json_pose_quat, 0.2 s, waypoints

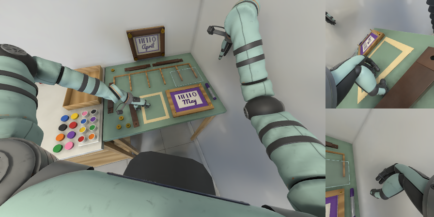R 644 -172 248, 0 0 -100, 90 -43 0, 25, tips 13 20 104, 18 58 105, 4 58 105. L 426 201 -1, 3 -6 -100, -41 91 -7, 15, tips 14 -20 90, 14 -59 91, 5 -37 63. Base. Head 10 53. Camera 120 14 571, 50 11 -86, 18 -98 -2
{"right": {"position": [0.644, -0.172, 0.248], "rotation": [0.001, -0.847, -0.532, -0.001], "gripper": 0.025, "thumb": [0.013, 0.020, 0.104], "index": [0.018, 0.058, 0.105], "middle": [0.004, 0.058, 0.105]}, "left": {"position": [0.426, 0.201, -0.001], "rotation": [0.007, -0.208, 0.978, -0.032], "gripper": 0.015, "thumb": [0.014, -0.020, 0.090], "index": [0.014, -0.059, 0.091], "middle": [0.005, -0.037, 0.063]}, "base": [0.000, 0.000, 0.000], "head": [0.180, 0.932]}

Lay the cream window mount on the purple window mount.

{"right": {"thumb": [0.013, 0.021, 0.105]}, "left": {"position": [0.426, 0.201, -0.003], "rotation": [0.007, -0.209, 0.977, -0.032], "thumb": [0.014, -0.021, 0.090], "index": [0.014, -0.059, 0.092], "middle": [0.005, -0.037, 0.062]}}
